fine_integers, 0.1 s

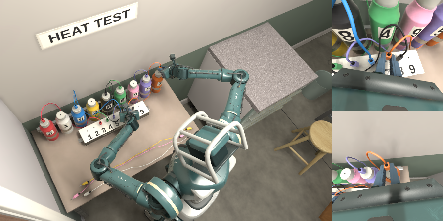R 576 -338 244, 74 -7 -67, -10 -100 -1, 13. L 558 -56 96, 63 -40 -67, -55 -83 -2, 13. Base. Camera 47 435 1545, 21 -41 -89, -71 -69 15
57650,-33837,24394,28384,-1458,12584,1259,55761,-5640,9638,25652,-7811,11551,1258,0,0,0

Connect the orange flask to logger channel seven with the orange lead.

57646,-33837,24184,28320,-1435,12634,0,55715,-5583,9603,25615,-7774,11555,0,10,-3,0
